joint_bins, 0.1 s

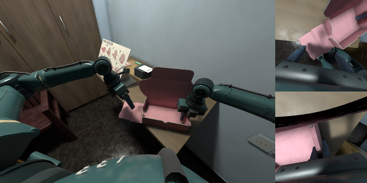R joints 81 38 -89 105 81 -87 63, 440 -135 15, 2 1 -100, 7 -100 -1, 9. L joints 78 59 -75 119 95 -77 21, 405 166 91, 7 -37 -93, -62 -74 25, 98. Torso joints 367. Base. Camera 108 24 438, 73 21 -65, 28 -96 0

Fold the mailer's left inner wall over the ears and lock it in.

128 128 128 128 128 128 128 9 122 135 130 128 132 137 130 232 128 128 128 128
